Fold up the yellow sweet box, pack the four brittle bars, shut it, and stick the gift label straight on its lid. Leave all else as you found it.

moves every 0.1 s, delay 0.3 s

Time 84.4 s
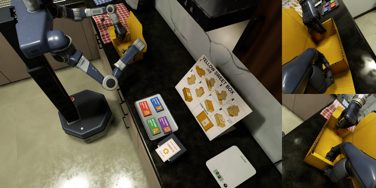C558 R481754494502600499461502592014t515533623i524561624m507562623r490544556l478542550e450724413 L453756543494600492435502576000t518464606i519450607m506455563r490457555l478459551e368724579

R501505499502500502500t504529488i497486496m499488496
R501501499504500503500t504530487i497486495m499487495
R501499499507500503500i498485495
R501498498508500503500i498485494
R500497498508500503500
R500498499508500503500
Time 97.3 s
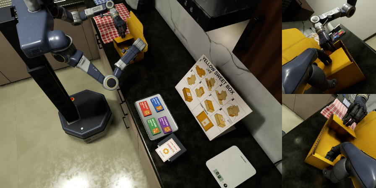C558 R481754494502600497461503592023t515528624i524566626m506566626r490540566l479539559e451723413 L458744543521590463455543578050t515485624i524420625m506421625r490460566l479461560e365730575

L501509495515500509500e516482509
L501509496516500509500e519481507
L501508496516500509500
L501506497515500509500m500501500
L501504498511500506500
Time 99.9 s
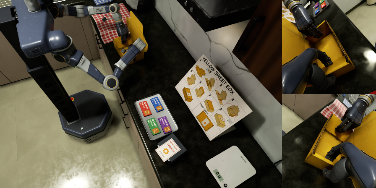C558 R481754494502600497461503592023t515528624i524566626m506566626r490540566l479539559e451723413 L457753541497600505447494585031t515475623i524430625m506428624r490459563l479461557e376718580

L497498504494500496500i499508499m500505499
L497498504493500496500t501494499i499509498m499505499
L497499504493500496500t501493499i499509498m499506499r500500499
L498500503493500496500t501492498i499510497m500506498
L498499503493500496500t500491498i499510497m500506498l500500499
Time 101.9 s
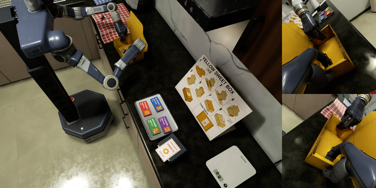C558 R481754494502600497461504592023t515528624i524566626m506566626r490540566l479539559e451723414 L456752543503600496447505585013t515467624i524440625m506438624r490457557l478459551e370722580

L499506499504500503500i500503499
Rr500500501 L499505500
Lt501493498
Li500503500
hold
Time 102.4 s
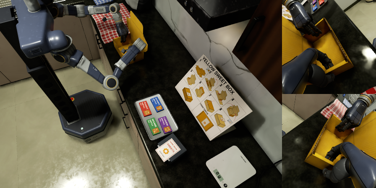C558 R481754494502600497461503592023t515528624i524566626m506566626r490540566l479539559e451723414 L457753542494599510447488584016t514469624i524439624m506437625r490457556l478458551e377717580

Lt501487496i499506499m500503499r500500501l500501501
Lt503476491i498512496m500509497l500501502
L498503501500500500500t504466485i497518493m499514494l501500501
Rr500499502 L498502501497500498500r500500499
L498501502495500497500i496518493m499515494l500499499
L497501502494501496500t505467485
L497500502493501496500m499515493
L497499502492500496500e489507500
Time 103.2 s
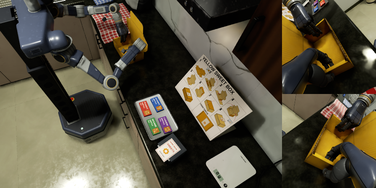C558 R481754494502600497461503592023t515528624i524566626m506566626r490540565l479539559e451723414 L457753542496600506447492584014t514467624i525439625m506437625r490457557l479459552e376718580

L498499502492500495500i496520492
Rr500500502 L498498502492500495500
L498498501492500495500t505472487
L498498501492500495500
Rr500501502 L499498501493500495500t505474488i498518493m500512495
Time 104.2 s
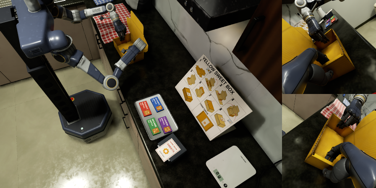C558 R481754494502600497461503592023t515528624i524566626m506566626r490540565l479539559e451723413 L456753544513597479449524582003t514460622i522442625m505440624r490457556l478458551e365727577

hold
Rr500500502
hold
L499499499502500501500t502478490i494515493m499512494
L500500499507500504500t502481492i494514494m499511495
L500501498510500507500t502483493i495515493m500510495
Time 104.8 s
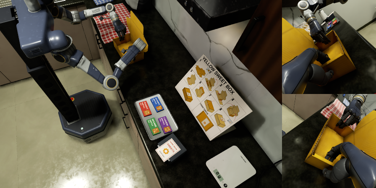C558 R481754494502600497461503592023t515528624i524566626m506566626r490540565l479539559e451723413 L456752544515596477449528582003t515460622i527443625m506441625r490457556l478458551e364729576

L501501497511500507500t502484494m500509495
L501502497511500506500t502485494i498514494e513485507
Rr500500502 L500503498508500505500i498513495m500507497
L500504499506500504500i498512495
L500505499505500503500m500506498
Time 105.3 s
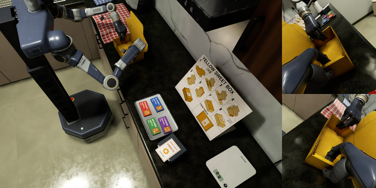C558 R481754494502600497461503592023t515528624i524566626m506566626r490540565l479539559e451723414 L456753544506599489447512584004t514461623i523443625m506441624r490457556l478458551e368724579

L499506499504501502500t502485494
L499508499503501502500
L499509500502500502500
Rr500499502 L499510500
L499510500i498510496m500504498
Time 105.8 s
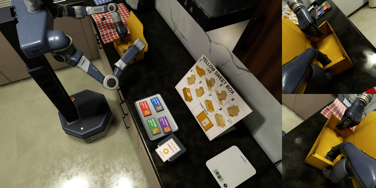C558 R481754494502600497461504592023t515528624i524566626m506566626r490540566l479539559e451723414 L456754543500600501447499585004t514462623i523444624m506442624r490457556l478458551e372720580

hold
Lt503482493i499507497m499505497
Rr500500501
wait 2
Rr500500501 L499511500
L499512500
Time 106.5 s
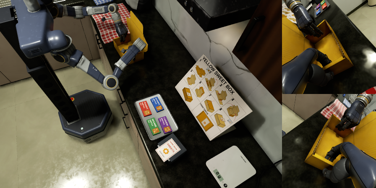C558 R481754494502600497461504592023t515528624i524566626m506566626r490540566l479539559e451723414 L456754543499600503447497585004t514463623i523444624m506443623r490457556l478458551e373720580

L498513500
L498514501
L498516501
Rr500499500 L498517501500500502500
L498518501
L498518501
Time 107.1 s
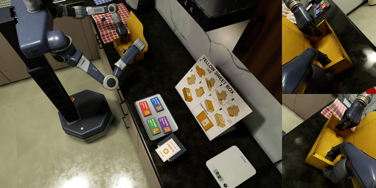C558 R481754494502600497461504592023t515528624i524566626m506566626r490540566l479539559e451723414 L456755543500600503447497585004t514463623i523444624m506443622r490457555l478458551e372720580

L498519501
Rr500500501
hold
hold
L497519501t502488496i499504499m500502499r500500501
Lt500498500i500501500m500501500
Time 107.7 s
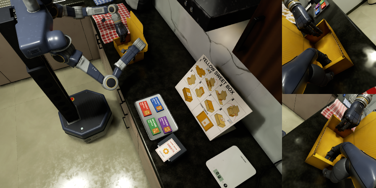C558 R481754494502600497461504592023t515528624i524566626m506566626r490540565l479539559e451723414 L457755543501600504447497585004t514464623i523445623m505444622r490457554l478458551e373720580

Lt500501500i500499500m500499500r500500501
L497518502t500501499i500497500m500497500r500500501
Rr500500501 Lt500501499i500495500m500495500
Lt500501499i500495500r500500501
Lm500499500r500500502
hold
L495516504r500500504
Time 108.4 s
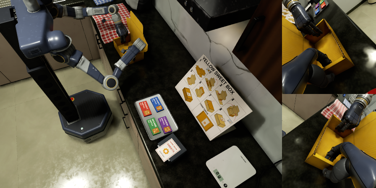C558 R481754494502600497461503592023t515528624i524566626m506566626r490540566l479539559e451723414 L457756543501600505448497585012t514469623i523443623m506441622r491457552l478458551e373720580

L494517505497499503500
L494518505496499502500t500499500r499499505
L495520505496499503500
L495521504496499503500r499499505
L495522505
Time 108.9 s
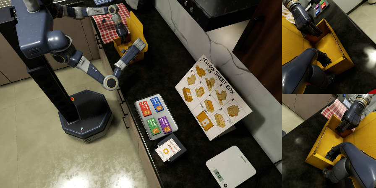C558 R481754494502600497461503592023t515528624i524566626m506566626r490540566l479539559e451723414 L457756542502600504448498585015t514470623i523439623m505440622r491458551l478458551e372721580

Lt500498500r500499506
L495523505
L495520505498499505500r500498507
L494514505499499506500t500497499
L495507505499499506500r499498507
L496501504499499505500t500499500r499498507e503494503
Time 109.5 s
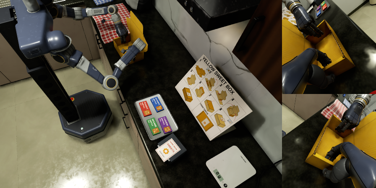C558 R481754494502600497461503592023t515528624i524566626m506566626r490540566l479539559e451723414 L457756542504600502448501585016t514471624i523439623m505440622r491458551l478458551e371722579

L498497502499499504500t500501500
Lr499499505
Rr500501501 Lt500501500r500500502
L498500499r500500499
Rr500501502 Lm500501500r500501498
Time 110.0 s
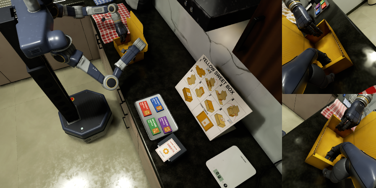C558 R481754494502600497461504592023t515528624i524566626m506566626r490540565l479539559e451723414 L456755544500600504447497585014t515468623i523439623m506439622r490455559l478458551e372719581

R500497500r500500502 L499495500r500501498
R503486500500499501500 L500484500r500501498
R504473500501498501500 L499471500499500499500r501501497
R501462498503498501500 L497462501498500498500
R496459492505500502500r500500499 L491459502496499497500t500501501i500499501m500499501r500501499l500501501
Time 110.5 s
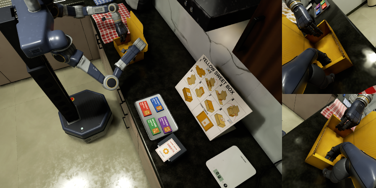C558 R481754494502600497461504592023t515528624i524566626m506566626r490541566l479539559e451723414 L456754544498600502447497585015t514469623i523439623m506440622r490455559l478458551e373719581

R491462482506502502500 L480462503494498497500t500502501i500497501m500497502r500501502e486495510
R489469475507506502500e491502478 L473470505494495496500t500502501i500496501m500496502r500503504l501503503
R490480476506512502500 L475480507495489496500m501496502r500501503l501502505
R493489478504515502500 L478489508496484497500t501501500i500498501m501497501r500502504l500500504
R496493479503517501500 L480493509497483498500t501501500r500502504l501500503
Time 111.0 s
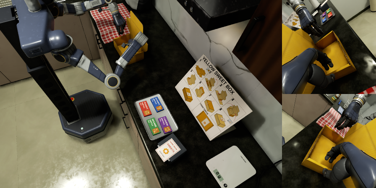C558 R481735491499600503460496592023t515528624i524566626m506566626r490540566l479539559e454718411 L452735544502600497446504584017t514470624i523438624m506439623r490457557l478459552e371715585

R496493480503518500500 L480493510498483498500i500499500m500499500l501500502
R495494480503518500500 L480493510498483498500m500499500r500500502l500500502
R495495481502517501500 L480493511498484497500r500500502l500500502
R495496483502517501500 L479494513498486496500
R495497485501518501500e483508491 L479495516497487496500r500500502e471512489
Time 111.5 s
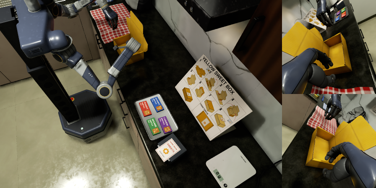C558 R478728479500599513488487598023t515528624i524566626m506566626r490540566l479539559e444724400 L441727549511599492425513565023t515472624i523434625m506434625r490460563l479461558e354721585

R495498486500518501500 L479496519497488495500
R495499488499517501500 L479496521498490494500
R496500490498517502500 L479496523498492494500
R496502491498517502500 L479497524498493494500
R496502491498518502500 L479497525498493493500
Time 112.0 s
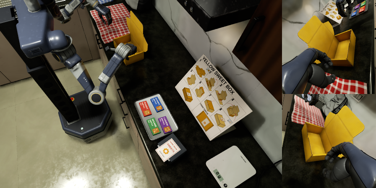C558 R476726470503599515522485596023t515528624i524566626m506566626r490540566l479539559e433730395 L430724557521597491412523542023t515472624i523434625m506434625r490460566l479461560e338729578

R495502492498518502500 L479497525498493492500
R495502492497517501500 L479497525499493493500e485510479
R495502492497517502500 L479497525498493493500e487508481
R496502492498518502500 L479497525498493493500e491509481
R496502492498518502500 L479497525498493493500e497510481
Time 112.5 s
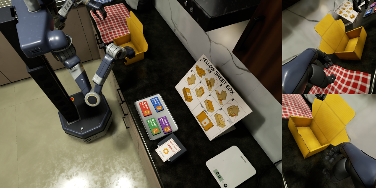C558 R474726465504599511553489584023t515528624i524566626m506566626r490540566l479539559e427734395 L419722570535593492411536528023t515472624i523434625m506434625r490460566l479461560e327737565

R496502492498517502500 L479497525498493493500e505511481
R495503492497517502500 L479497525498493493500e512512482
R496503491497518502500 L479498524498493493500e515511486
R496502492497518501500 L480498524498493493500e512508490
R496502492498517501500 L479497525498493493500
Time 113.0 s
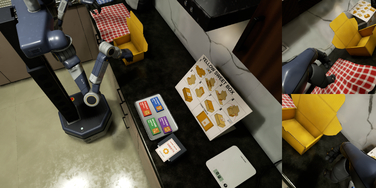C558 R472728460503600506578494562023t515528624i524566626m506566626r490540566l479539559e426735395 L408720584549587494414549514023t515472624i523434625m506434625r490460566l479461560e324743554

R496501493498514502500 L482497521499494494500
R497501496499508501500e505496499 L490499510
Re502497498 L497499502500499499500
hold
hold
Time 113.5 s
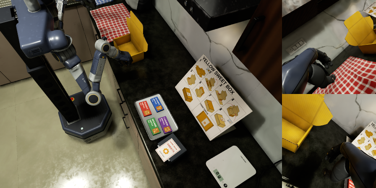C558 R470729456500600501594499534023t515528624i524566626m506566626r490540566l479539559e428735397 L398719597561579499421561502023t515472624i523434625m506434625r490460566l479461560e329746549

hold
hold
R498499499 L499500499
hold
hold
hold
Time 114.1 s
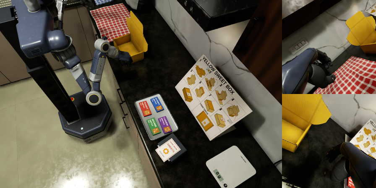C558 R470729456500600500595499532023t515528624i524566626m506566626r490540566l479539559e428735396 L397718598562579499421562501023t515472624i523434625m506434625r490460566l479461560e329746549

Lt500501500i500499500
Lt500507501i501491502m500495501r500500502
Lt500521503i500481503m499483503r499500519l501504509
Lt500529501i498469500m499473502r497480546l500495534
Lt500530497i497471497m498472500r496448551l496465547
Lt500520496m498479498r498436530l490436531
Li499493498m499487498r500455507l494446508
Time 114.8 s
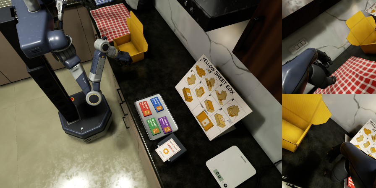C558 R470729456501600500595499532023t515528624i524566626m506566626r490540566l479539559e428735396 L397719598561579499421561501041t515481626i524424627m506427627r490462573l479463562e329746549

Lr501483498
Lr500494499l500489495
Rt500499501i500501500m500501500
Rt500493502i500509502m500505501r500499503l500500501
Rt500480502i499523502m500517502r500497518l502496509 Ll500498499
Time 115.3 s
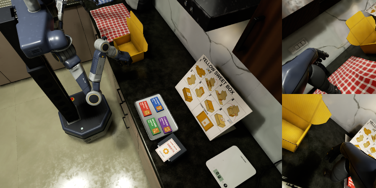C558 R470729456501600500595499532023t515528624i524566626m506566626r490540566l479539559e428735396 L397719598561579499421561501096t515512623i521395624m504394626r487396622l472402605e329746549

Rt500469500i498529500m499524502r497521547l500505533
Rt501470497i497525497m498532498r496555551l495535547
Rt501480496i498517496m498523497r497558532l492565531
Rm499514498r500539507l494553508
Ri500504499r501517498l498526495
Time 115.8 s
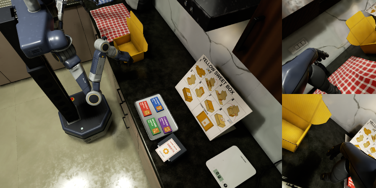C558 R470729456501600500595499532063t515508627i523589628m506583628r490540591l480535574e428735396 L397719598561579499421561501096t515512623i521395624m504394626r487393622l472396602e329746549

Rr501511498l500508496
Rl500504498
B500496500
B500485501
R500500497l500501500 B500471501
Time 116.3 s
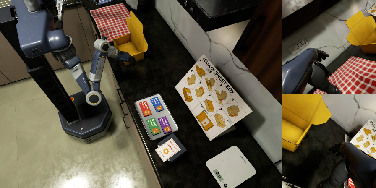C558 R470729456501600500595499532096t516488623i521606624m504607626r488603622l473600604e428735396 L397719598561579499421561501096t515512623i521395624m504394626r487393622l472395602e329746549

R502501494500500501500 B500458502
Rl499502499 B501448502
B501442502
B501441502
B500443503
